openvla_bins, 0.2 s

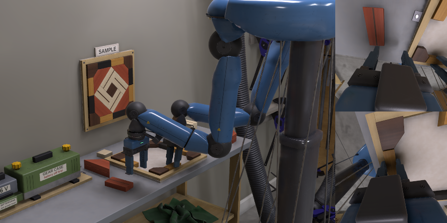R 21 209 2056, -13 98 14, -77 -19 61, 28. L -117 213 1924, -2 95 31, 64 -23 74, 64. Base. Camera 852, 0 -95 -30

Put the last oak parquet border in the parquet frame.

128 129 127 128 128 128 118 128 128 128 128 128 128 175 128 128 128
